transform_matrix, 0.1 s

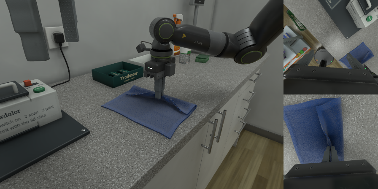R 421 -407 36, 0 0 -100, -66 -76 0, 4. L 608 -120 261, 0 0 -100, 0 -100 0, 110. Camera 507 129 299, -4 -90 -44, -100 5 0
right matrix: 0.755 -0.655 0.001 0.421 -0.655 -0.755 0.001 -0.407 0.000 -0.001 -1.000 0.036; gripper: 0.004
left matrix: 1.000 0.002 -0.002 0.608 0.002 -1.000 0.002 -0.120 -0.002 -0.002 -1.000 0.261; gripper: 0.110

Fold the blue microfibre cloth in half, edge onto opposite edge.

right matrix: 0.755 -0.656 0.001 0.428 -0.656 -0.755 0.001 -0.398 0.000 -0.001 -1.000 0.040; gripper: 0.000
left matrix: 1.000 0.002 -0.001 0.608 0.002 -1.000 0.001 -0.121 -0.001 -0.001 -1.000 0.261
